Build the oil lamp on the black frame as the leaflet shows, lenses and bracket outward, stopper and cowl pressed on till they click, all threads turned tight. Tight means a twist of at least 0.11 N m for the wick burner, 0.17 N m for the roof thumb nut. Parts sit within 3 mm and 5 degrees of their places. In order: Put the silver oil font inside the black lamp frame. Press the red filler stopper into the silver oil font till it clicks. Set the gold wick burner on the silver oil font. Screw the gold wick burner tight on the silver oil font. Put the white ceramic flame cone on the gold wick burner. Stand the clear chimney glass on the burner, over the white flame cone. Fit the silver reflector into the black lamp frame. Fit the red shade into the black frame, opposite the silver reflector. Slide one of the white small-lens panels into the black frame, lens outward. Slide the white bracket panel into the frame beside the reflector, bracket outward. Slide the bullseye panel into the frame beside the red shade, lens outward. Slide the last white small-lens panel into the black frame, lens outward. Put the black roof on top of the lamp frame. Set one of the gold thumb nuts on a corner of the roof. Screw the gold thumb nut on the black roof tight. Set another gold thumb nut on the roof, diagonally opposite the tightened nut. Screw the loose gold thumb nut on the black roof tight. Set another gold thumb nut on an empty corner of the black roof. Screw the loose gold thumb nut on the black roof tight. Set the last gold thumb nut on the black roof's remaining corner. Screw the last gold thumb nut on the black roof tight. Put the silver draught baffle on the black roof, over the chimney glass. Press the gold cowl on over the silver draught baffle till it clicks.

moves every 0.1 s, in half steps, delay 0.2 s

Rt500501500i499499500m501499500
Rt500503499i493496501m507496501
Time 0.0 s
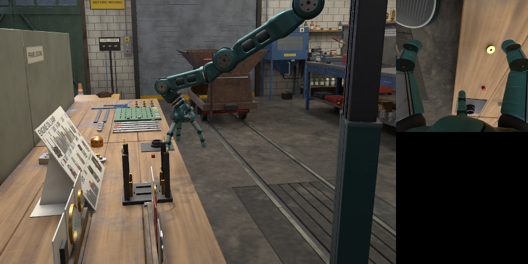C514 R482604634500600500403500523148t500416653i573542653m427542653e524521625

Rt500504500i478487506m522487506
Rt500505500i478487505m522487505
Rt500506500i478487503m522487503
Rt500506500i478487500m522487500
Rt500506500i478487498m522487498
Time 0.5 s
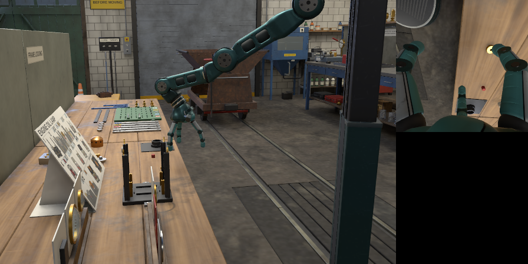C514 R482604634500600500403500523116t500421652i552530658m448530658e524521625

Rt500504500i482490497m518490497
Ri487493496m513493496
Ri492495496m508495496
hold
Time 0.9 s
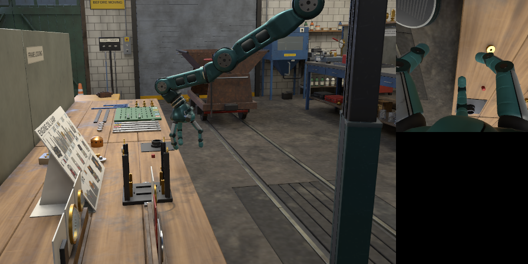C514 R482604634500600500403500523074t500428653i528516656m472516656e524521625

hold
hold
B500500494
B500500479
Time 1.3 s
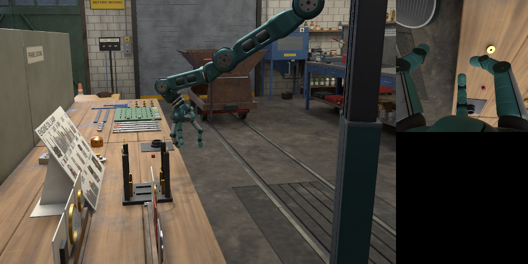C514 R482605634500600500403500523065t500429652i522513652m478513652e524521625

B500500461
R500500504 B500500451
R502500505 B500500452
B500500463
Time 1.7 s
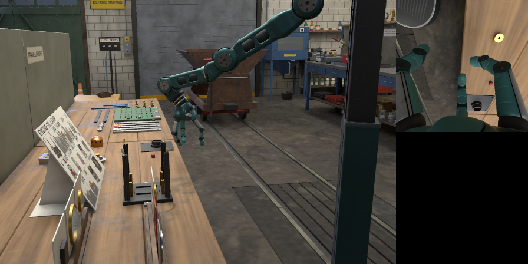C514 R486605650500600500406500534065t500429652i522513652m478513652e527521634

R501500498 B500500481
R498500495 B504500497
B514500506
B526500509
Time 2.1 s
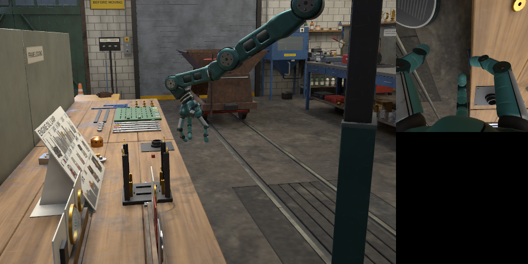C514 R489604656500600500408500539065t500429652i522513652m478513652e528521640

B536500511
B545501514
B554501516
B559501516
